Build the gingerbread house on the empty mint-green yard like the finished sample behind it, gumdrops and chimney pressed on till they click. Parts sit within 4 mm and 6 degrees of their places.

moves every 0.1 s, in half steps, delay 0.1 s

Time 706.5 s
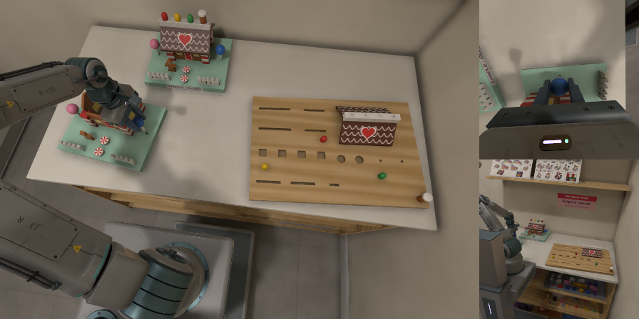C570 R422672338517598495475499403034e397568268

R502498499501504504500
R502494499502510506500
R502490499503516510500
R500488500506522513500
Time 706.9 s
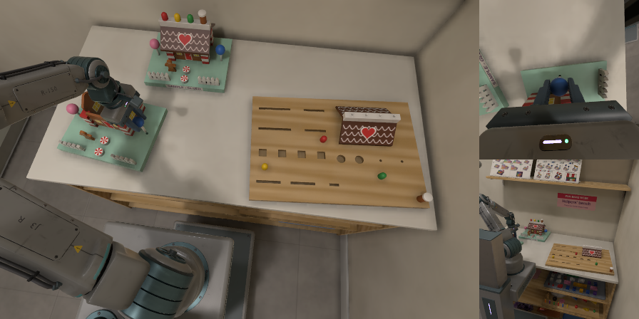C570 R422671338514599496471500404034e398567268

R498490501507524515500
R498492501507522515500
R500498500506518510500
R501506502504512507500
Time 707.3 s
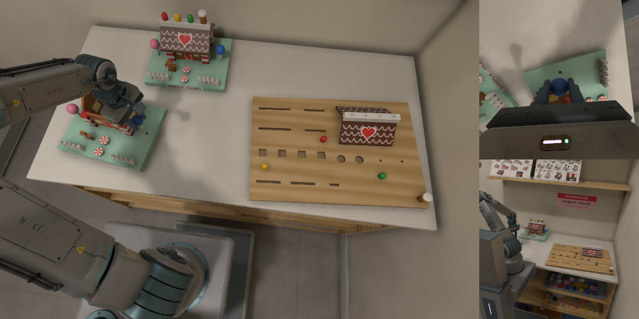C570 R422669338503600499455501411034e402562268

R500510500504506505500
R500512500
hold
R500506500
